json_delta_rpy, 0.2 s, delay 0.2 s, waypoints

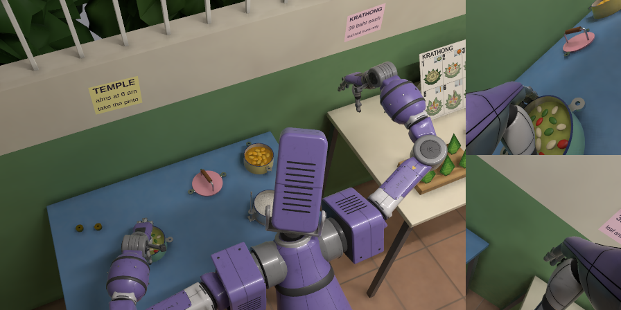R 544 -466 294, 0 0 -100, 100 0 0, 96, tips 15 -12 123, 21 106 124, 4 106 125, -13 107 122. L 425 370 43, 3 -1 -100, -95 30 -3, 96, tips 15 26 115, 21 -117 118, 4 -116 121, -13 -115 117. Base. Camera -403 379 1502, 57 -23 -79, -40 -92 -2

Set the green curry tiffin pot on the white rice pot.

{"right": {"position": {"x": -0.2, "y": 0.2, "z": 0.6}, "thumb": {"thumb_x": 0.0, "thumb_y": 0.1, "thumb_z": 0.0}, "index": {"index_x": 0.0, "index_y": -0.1, "index_z": 0.0}, "ring": {"ring_x": 0.0, "ring_y": -0.1, "ring_z": 0.0}}, "left": {"position": {"x": -0.6, "y": 0.2, "z": -0.6}, "rotation": {"roll": 0.1, "pitch": 0.0, "yaw": 0.3}, "thumb": {"thumb_x": -0.1, "thumb_y": -7.8, "thumb_z": 5.0}, "index": {"index_x": -0.1, "index_y": -0.9, "index_z": -1.2}, "middle": {"middle_x": 0.0, "middle_y": -1.6, "middle_z": -2.0}, "ring": {"ring_x": -0.1, "ring_y": 4.9, "ring_z": 1.9}}, "base": {"forward": 0.1, "left": 0.4, "turn_left": 0.0}}
